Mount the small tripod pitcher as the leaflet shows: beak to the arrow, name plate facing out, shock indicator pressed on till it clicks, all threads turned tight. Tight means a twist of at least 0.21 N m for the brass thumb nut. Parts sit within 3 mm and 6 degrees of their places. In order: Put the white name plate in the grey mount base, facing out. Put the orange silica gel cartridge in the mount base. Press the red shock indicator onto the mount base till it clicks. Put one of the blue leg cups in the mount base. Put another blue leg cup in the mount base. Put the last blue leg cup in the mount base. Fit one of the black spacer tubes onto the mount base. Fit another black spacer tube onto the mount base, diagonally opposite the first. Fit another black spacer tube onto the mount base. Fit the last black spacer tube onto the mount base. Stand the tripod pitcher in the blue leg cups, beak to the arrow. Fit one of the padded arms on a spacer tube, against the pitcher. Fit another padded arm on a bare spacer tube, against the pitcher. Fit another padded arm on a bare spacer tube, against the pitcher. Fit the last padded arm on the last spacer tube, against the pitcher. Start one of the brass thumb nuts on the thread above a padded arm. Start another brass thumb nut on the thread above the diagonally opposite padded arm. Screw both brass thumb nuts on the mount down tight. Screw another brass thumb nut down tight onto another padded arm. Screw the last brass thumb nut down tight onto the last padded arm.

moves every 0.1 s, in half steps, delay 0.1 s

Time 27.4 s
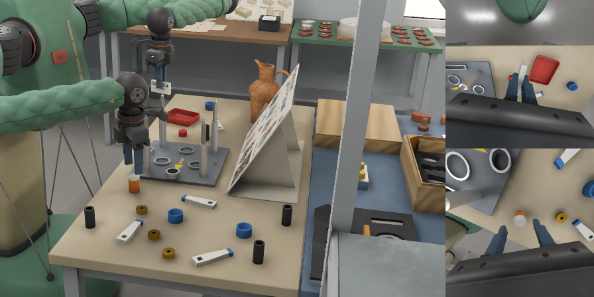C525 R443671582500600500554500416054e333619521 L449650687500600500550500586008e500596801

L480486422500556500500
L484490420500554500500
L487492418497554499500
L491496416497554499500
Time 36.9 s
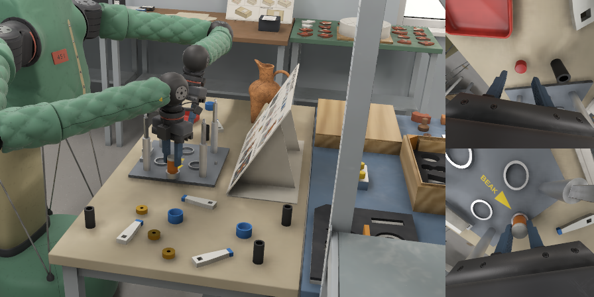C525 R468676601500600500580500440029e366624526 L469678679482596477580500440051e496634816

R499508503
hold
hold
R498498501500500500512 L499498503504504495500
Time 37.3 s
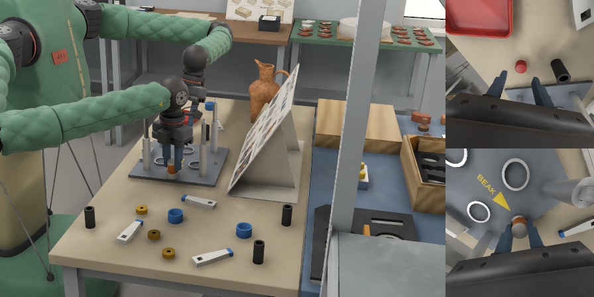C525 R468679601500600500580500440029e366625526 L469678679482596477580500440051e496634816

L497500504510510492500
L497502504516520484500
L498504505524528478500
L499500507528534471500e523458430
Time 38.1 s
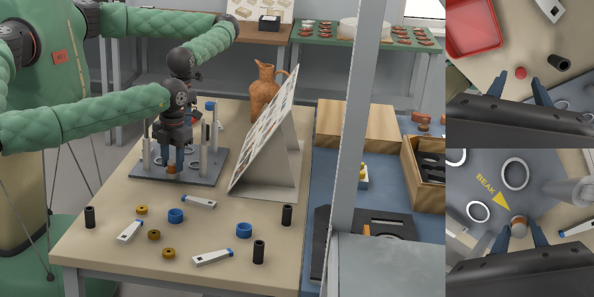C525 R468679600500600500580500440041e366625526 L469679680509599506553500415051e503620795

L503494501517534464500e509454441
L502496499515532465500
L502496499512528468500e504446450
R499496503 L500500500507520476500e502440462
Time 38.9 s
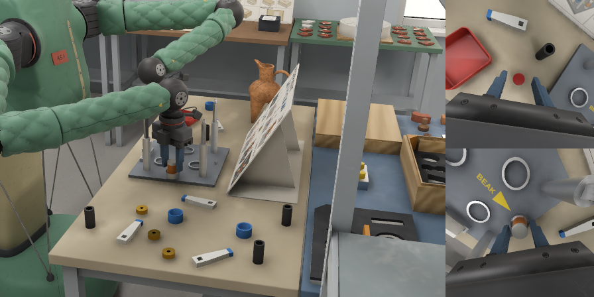C525 R468679600500600500580500440041e366625526 L471681679546588511523500403051e504605781

L496518502
L498506501
L499502503500500500460
L499500503500500500460
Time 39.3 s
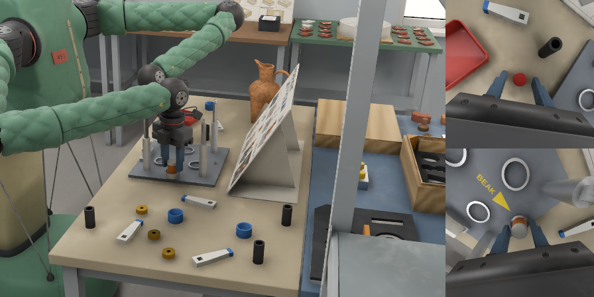C525 R468679600500600500580500440041e366625526 L470686679546588511523500403051e504607780

L499498503500500500460
hold
hold
L498498501500500500460
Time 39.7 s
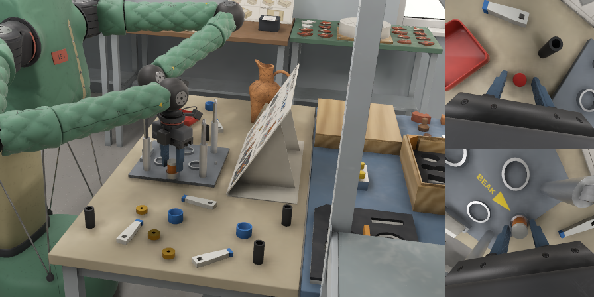C525 R468679600500600500580500440041e366625526 L471686679546588511522500403037e504607780

L498498501500500500473
hold
hold
hold
R499484503 L499482503
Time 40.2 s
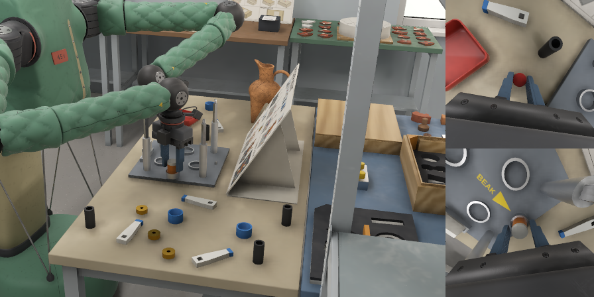C525 R468679600500600500580500440041e366625526 L471686679546588511522501403026e504607780

R499468503 L499464503
R500448500 L497432499
R500438491498500501521 L496406493
R502440470 L496382477499504498500
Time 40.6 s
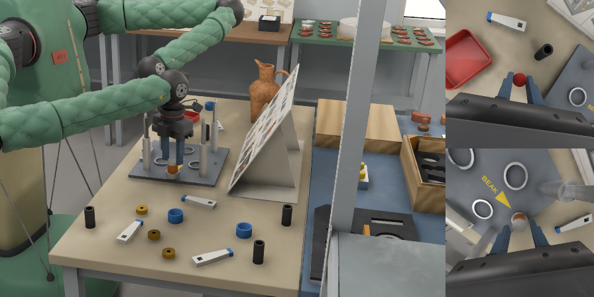C525 R468672600500600500580500440041e366623526 L471676679546588511522500403026e504603780

R505456443497500504500 L496380459500506500500e493430474
R508480411494500506500 L494392430500510500500
R511502391492500507500 L497412406500512500500e491442425
R513522381491500505500 L505446388500516500500e483430411
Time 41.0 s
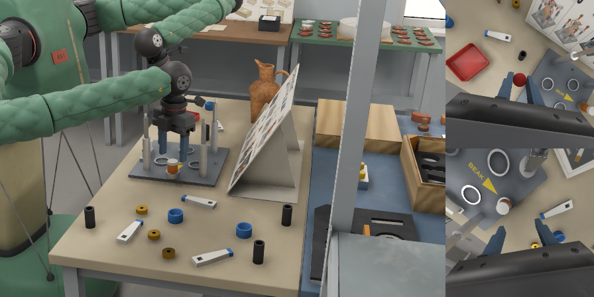C525 R469665586497600497580500440062e363620525 L470653668547588508517500401026e502589775

R513530381491500505500 L518472379499518498500e484450408
R510530390491500505500 L535504385497520499500e492500418
R512528398491500505500 L552530394497520499500e500532434
R510524415493500504500 L570550412497520499500e503548448
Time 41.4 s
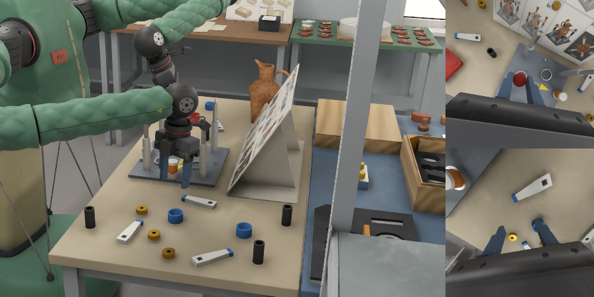C525 R472673559493599491580501440062e357620524 L476651640548588502503501400026e499580753

R507518430493500504500 L580562422497518499500e507564458
R503510455 L581568435497516499500e510580467
R502506478 L574568448499514498500e508574473
R500500491 L558558464499510498500
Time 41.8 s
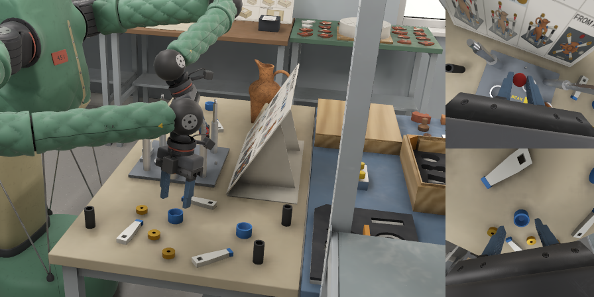C525 R474676548491599489580501440062e356621523 L491663626547588497492500400026e500590748

R499498498 L543550474499508498500
R498496501 L522538490
L507528501
R499496503 L500516504
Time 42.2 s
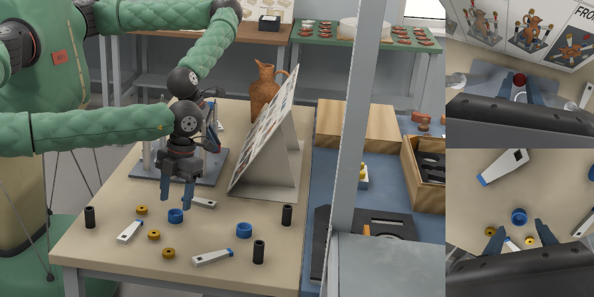C525 R474677547491599489580500440062e355621523 L499673621548588495488500401026e501597745

hold
hold
L498498501
hold
hold
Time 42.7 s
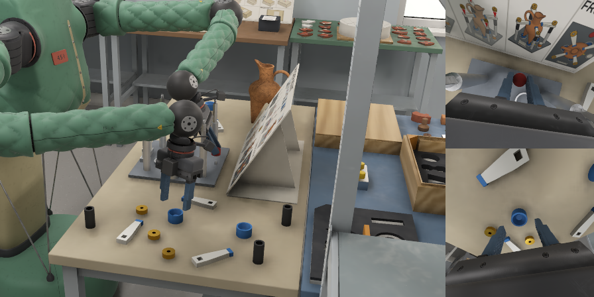C525 R474677547491599488580500440062e355621523 L499675621548588494488500401026e501599745

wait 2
L499496503
L500496504
hold
L497496504
hold
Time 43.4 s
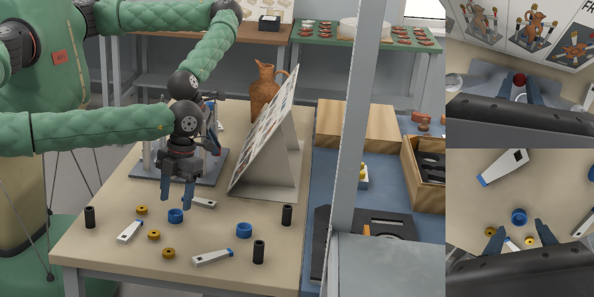C525 R474677547491599489580500440062e355621523 L499675621548588494488500401026e501599745

hold
L501508502
L501518502
L499524503
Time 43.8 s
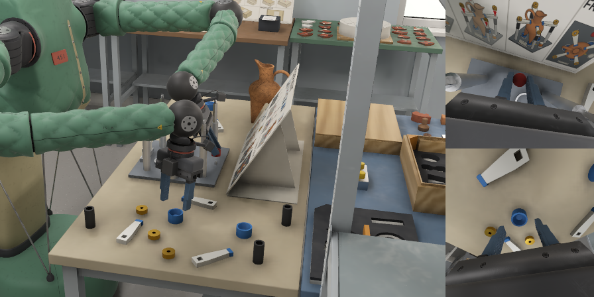C525 R474677547491599489580500440062e355621523 L499676621548588494488500401026e501599745

L499524503
L499522503
L498518501
L497516504
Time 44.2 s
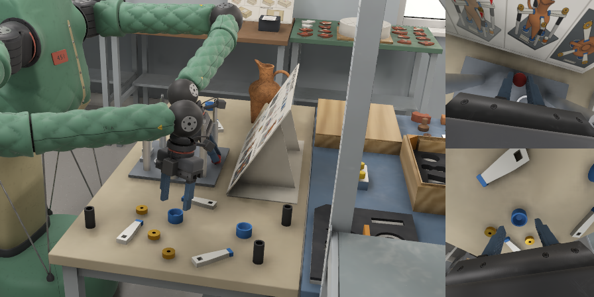C525 R474677547491599489580500440062e355621523 L499681621548588494488500401026e501603744

L499512503
L499512503
L499516503
hold
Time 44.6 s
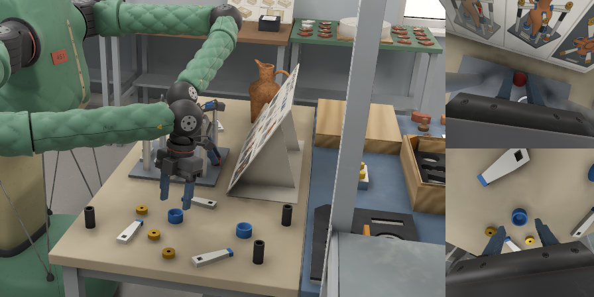C525 R473677547491599488580500440062e356621523 L499683621548587494488500401026e501604744

L499514503499500503500
hold
hold
L500508504
L500502504
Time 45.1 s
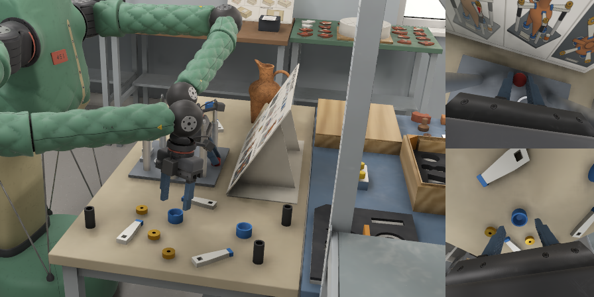C525 R474677547491599488580500440062e356621523 L499683621548587494488500401026e501604744

L500498504
L499492503
L499490503
hold
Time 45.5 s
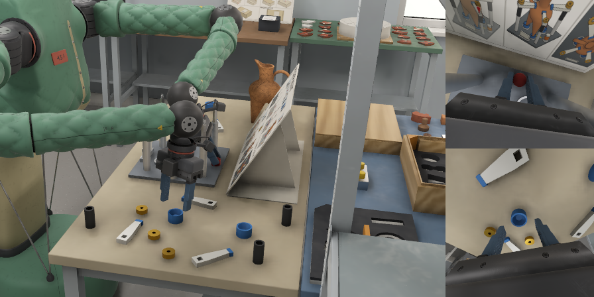C525 R474677547491599489580500440062e356621523 L499683621547588494488500401026e501604744

hold
L497496504
hold
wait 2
L499496503
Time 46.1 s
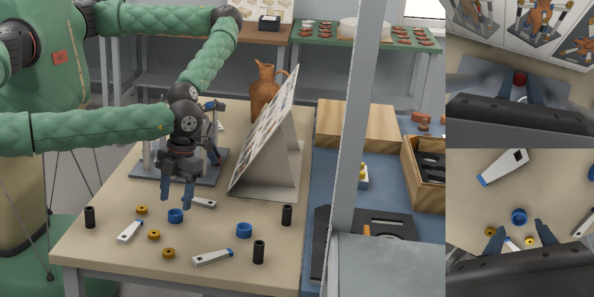C525 R474677547491599489580500440062e355621523 L499683621547588494488500401026e502604744

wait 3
R499506503 L499496503500500500512
R499518503
R499530503
R499532503
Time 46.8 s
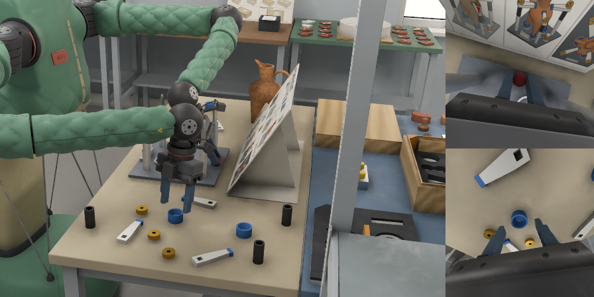C525 R474680547491599488580500440062e356622523 L499683621547588494488500401026e501604744

R496526502
R498514501
hold
R499498503
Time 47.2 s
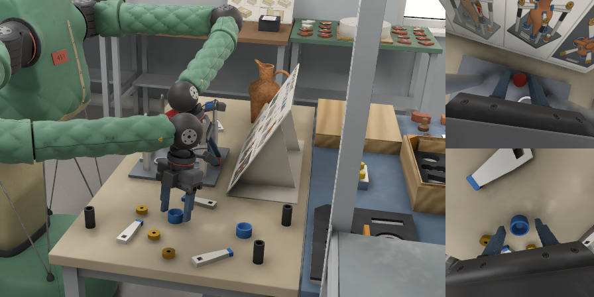C525 R474685547491599489580500440062e356624524 L499683621547588494488500401038e502604744

R499498503497500499467
hold
R499496503500500500500
hold
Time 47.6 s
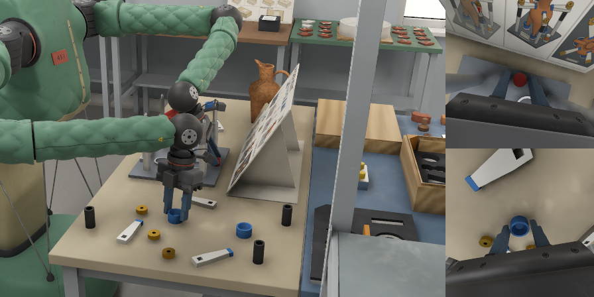C525 R474685547491599488580500440036e356624524 L499683621547588494488500401038e501604744

hold
hold
hold
hold
R497484504 L499480503
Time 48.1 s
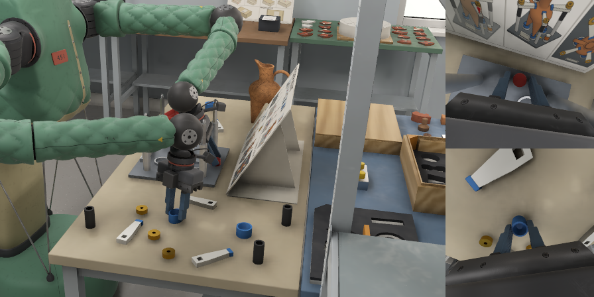C525 R474685547491599488580500440031e356624524 L499683621547588494488500401038e501604744

R498468505 L499460503
R500446516 L497430504
R503430530500498500500 L497410504
R507416546e530480504 L498388505
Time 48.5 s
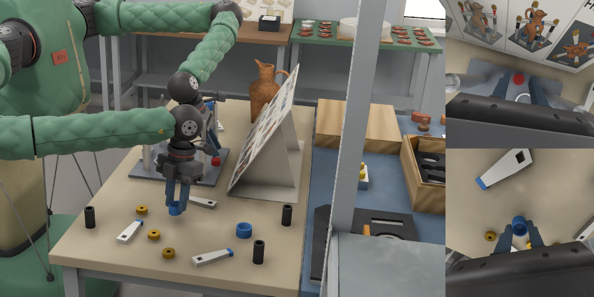C525 R474678549491599488580500440031e356623524 L499673621547588494488500401038e501601745

R506414556500496500500e538476507 L499380510500498500500
R510408568500494500500 L500370516501496502500
R508412573500494500500 L497380527502494504500e492444518
R510414581500496500500 L497394545500492504500e495452532
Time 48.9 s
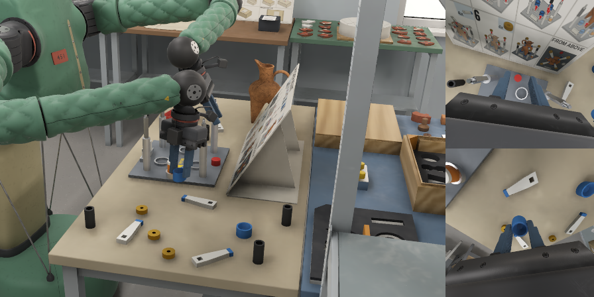C525 R476660561492599488582500443031e361617524 L499648624547588495490500401038e500588749

R511418583500496500500 L494416565499488507523e498466547
R512424589501494502500e562462518 L494444590500482509500e499488528
R511430592501492502500e561446519 L494474606500478513500e507504576
R513434595500492500500e561432524 L494500617499478514500e508516589
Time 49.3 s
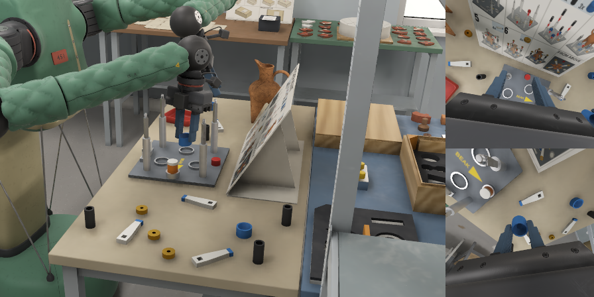C525 R478644578492599488584500446031e371611527 L498633638543591500500500400061e500579760

R512444601500492500500e561430528 L492520623499476514500e507528596
R514458604500494500500e563436532 L490532619499476514500e506536595
R514478600500494500500e565464531 L492540614499476514500
R511508592500494500500e564492529 L492546614499476514500
